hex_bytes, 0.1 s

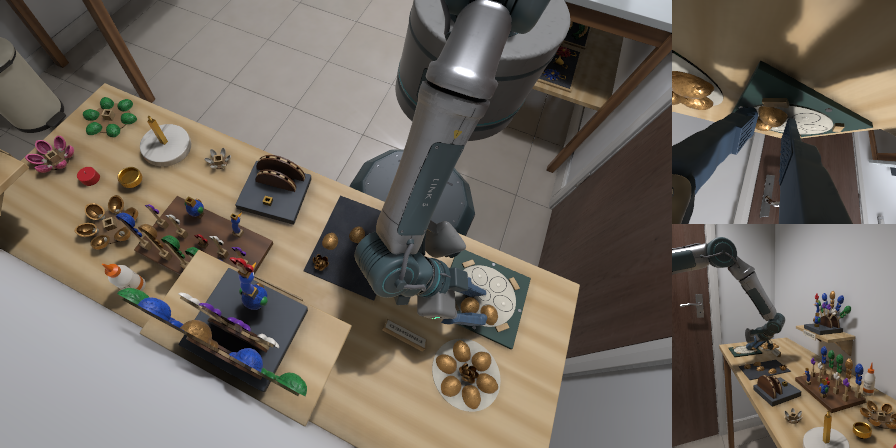R 277 670 189, 77 64 -1, 8 -9 99, 34. Base. Camera 699, 2 89 45, 100 -3 0

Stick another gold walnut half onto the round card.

7D58097DB8008008007E9800800800
